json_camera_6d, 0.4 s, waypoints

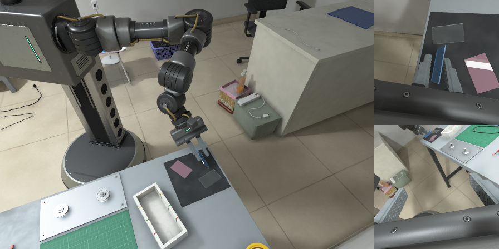R -704 1 583, 92 27 28, -9 84 -53, 110. L 50 102 731, 47 85 24, -87 49 -2, 20. Camera 648, -1 -68 -74
{"right": {"position": [-0.704, 0.001, 0.583], "rotation": [0.377, -0.468, -0.800, -0.088, 0.841, -0.534], "gripper": 0.110}, "left": {"position": [0.050, 0.102, 0.731], "rotation": [0.131, 0.198, -0.971, -0.871, 0.490, -0.018], "gripper": 0.020}}

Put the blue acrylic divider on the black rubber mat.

{"right": {"position": [-0.704, 0.001, 0.583], "rotation": [0.376, -0.468, -0.799, -0.088, 0.841, -0.534], "gripper": 0.110}, "left": {"position": [0.034, 0.114, 0.735], "rotation": [0.131, 0.198, -0.971, -0.872, 0.490, -0.017], "gripper": 0.020}}
